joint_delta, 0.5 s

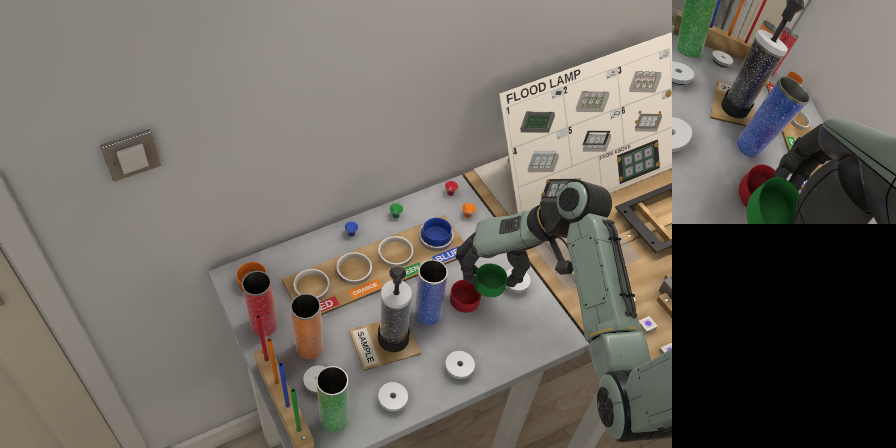R joints 8 9 95 34 -91 -66, 558 59 81, 0 0 -100, 46 89 0, 53, tips 20 18 149, 31 90 150, 8 90 150, -13 50 68. Torso joints 760. Camera -217 495 1339, 60 -11 -79, -21 -98 -2

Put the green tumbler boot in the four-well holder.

R395616323478611552485t501513498i500494499m500493499r500502499
